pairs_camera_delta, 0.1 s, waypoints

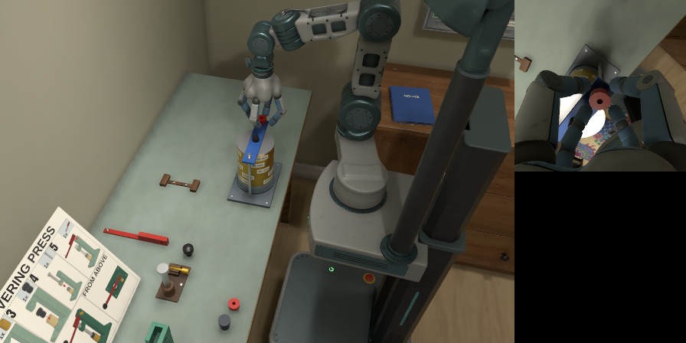R 14 -159 1347, 0 69 73, 93 27 -25, 43, tips 0 -31 158, 31 0 157, 0 31 158, -30 0 157. Base. Camera 1878, 0 -69 -73

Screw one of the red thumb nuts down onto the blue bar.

position x=+0 y=+0 z=+0 rotation rx=+0.0 ry=+0.2 rz=+0.3 grip=-25 thumb thumb_x=+0 thumb_y=+12 thumb_z=+0 index index_x=-11 index_y=+0 index_z=+0 middle middle_x=+0 middle_y=-13 middle_z=+0 ring ring_x=+11 ring_y=+0 ring_z=+0 | base forward=+0 left=+0 turn_left=+0.0
